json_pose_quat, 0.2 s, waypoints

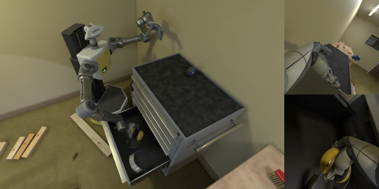R 545 -398 410, 31 -17 -94, 14 98 -13, 88, tips 10 -4 134, 25 96 136, 7 102 136, -11 97 132. L 562 84 1142, 0 -92 -40, -99 4 -10, 104, tips 9 10 133, 25 -112 135, 7 -113 135, -11 -113 131. Camera 825 -961 1660, -21 63 -75, 95 32 0
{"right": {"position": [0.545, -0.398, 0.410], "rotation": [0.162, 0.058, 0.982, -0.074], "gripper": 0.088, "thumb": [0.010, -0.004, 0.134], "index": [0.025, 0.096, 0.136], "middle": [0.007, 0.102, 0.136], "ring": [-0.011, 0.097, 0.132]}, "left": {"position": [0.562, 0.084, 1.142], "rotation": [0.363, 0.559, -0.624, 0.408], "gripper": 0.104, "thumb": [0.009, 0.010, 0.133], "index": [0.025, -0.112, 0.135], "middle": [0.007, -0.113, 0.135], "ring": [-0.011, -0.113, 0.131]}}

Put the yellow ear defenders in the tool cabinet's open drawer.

{"right": {"position": [0.545, -0.400, 0.408], "rotation": [0.161, 0.058, 0.982, -0.077], "gripper": 0.073, "thumb": [0.004, 0.023, 0.136], "index": [0.023, 0.081, 0.136], "middle": [0.007, 0.094, 0.135], "ring": [-0.011, 0.096, 0.131]}, "left": {"rotation": [0.363, 0.559, -0.624, 0.409]}}
